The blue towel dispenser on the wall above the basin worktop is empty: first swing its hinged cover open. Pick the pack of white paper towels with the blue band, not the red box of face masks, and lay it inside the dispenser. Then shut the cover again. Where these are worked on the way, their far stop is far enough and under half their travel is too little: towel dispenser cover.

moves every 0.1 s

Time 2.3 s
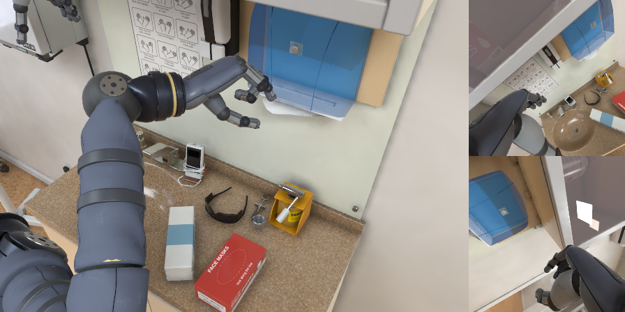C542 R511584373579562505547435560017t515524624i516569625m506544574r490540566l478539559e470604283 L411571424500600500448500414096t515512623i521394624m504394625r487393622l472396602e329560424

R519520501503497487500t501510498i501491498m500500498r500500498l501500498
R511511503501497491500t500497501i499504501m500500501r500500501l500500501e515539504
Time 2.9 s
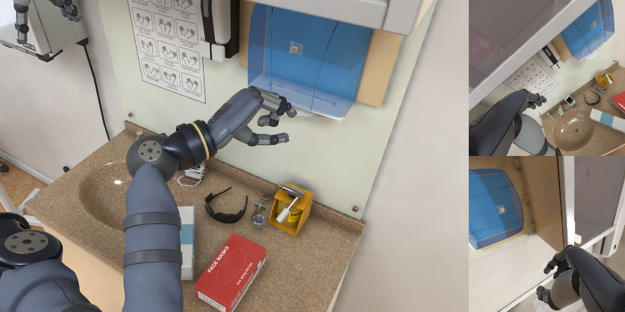C542 R520592375589542515526424559015t515526624i515568625m506544574r490540566l479539559e473622279 L411571424500600500448500414096t515512623i521394624m504394625r487393622l472396602e329560424

R516514506503490488500
R518518512502484483500
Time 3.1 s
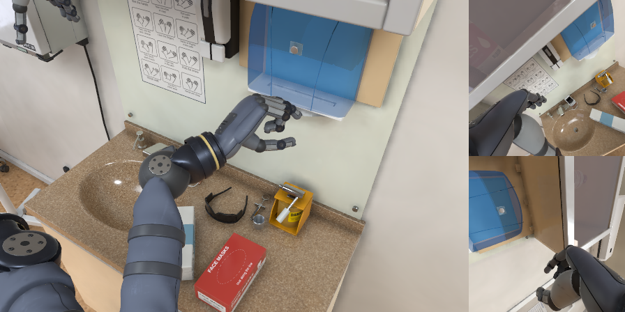C542 R523594376591534522516420558017t515525624i515569625m506544574r490540566l479539560e468622274 L411571424500600500448500414096t515512623i521394624m504394625r487393622l472396602e329560424

R515518518501482482500
R510515523500482482500
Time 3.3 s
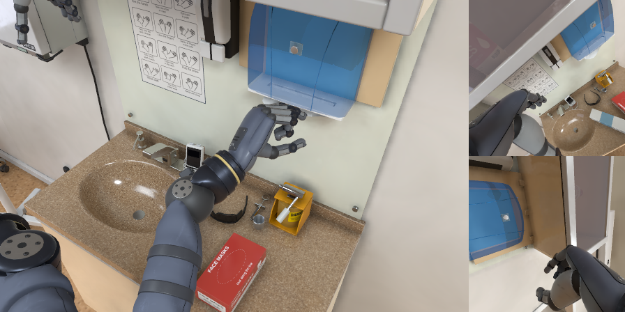C542 R527598380591521535497419558017t515525624i515569625m506544574r490540566l479539560e467626272 L411571424500600500448500414096t515512623i521394624m504394625r487393622l472396602e330560424

R506511526499483482500
R503508528497485483500
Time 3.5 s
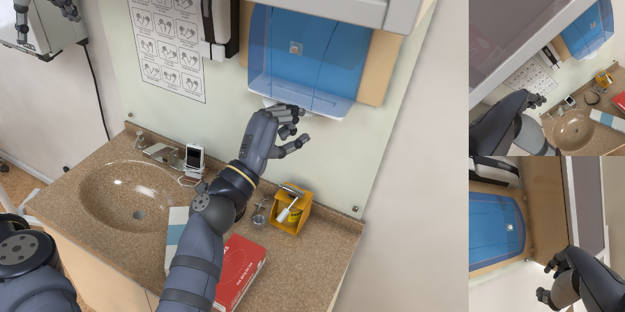C542 R528600386588509547478420556017t515525624i515569625m506544574r490540566l479539560e470632274 L411571424500600500448500414096t515512623i521394624m504394625r487393622l472396602e330560424

R501506528496488484500
R500503526496491485500
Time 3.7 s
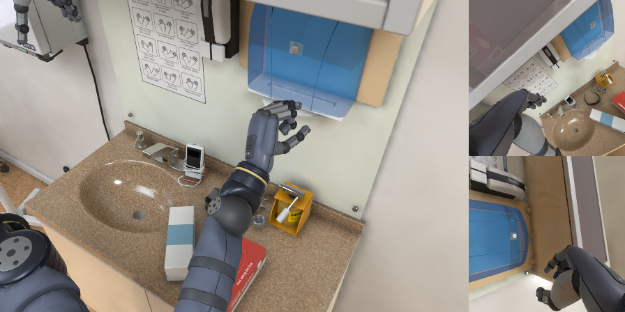C542 R528601393584500555463426556017t515525624i515569625m506544574r490540566l479539560e474637278 L411571424500600500448500414096t515512623i521394624m504394625r487393622l472396602e329560424

R500501525497492486500
R499501525497493486500
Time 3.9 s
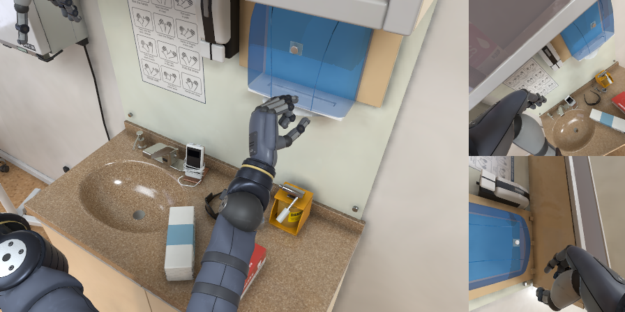C542 R528601398580492560452431555017t515525624i515569625m506544574r490540566l479539560e477639282 L411571424500600500448500414096t515512623i521394624m504394625r487393622l472396602e329560424

R498501529495494484500
R498500532494494483500
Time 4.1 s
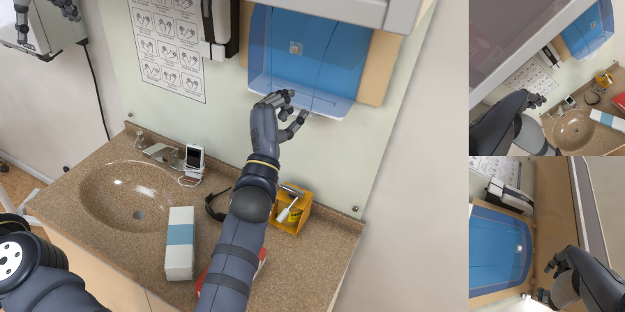C542 R527601405576485564442440555017t515525624i515569625m506544574r490540566l479539560e481638286 L411571424500600500448500414096t515512623i521394624m504394625r487393622l472396602e329560424

R499499536493493481500
R499500541491493479500
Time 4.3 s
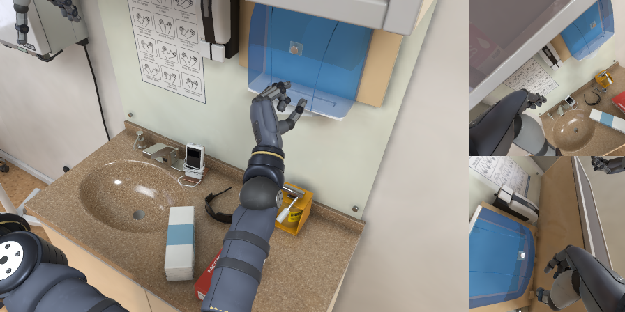C542 R527600413570478568431451554017t515525624i515569625m506544574r490540566l479539560e485636292 L411571424500600500448500414096t515512623i521394624m504394625r487393622l472396602e329560424

R499499545490494477500
R499498546489495477500
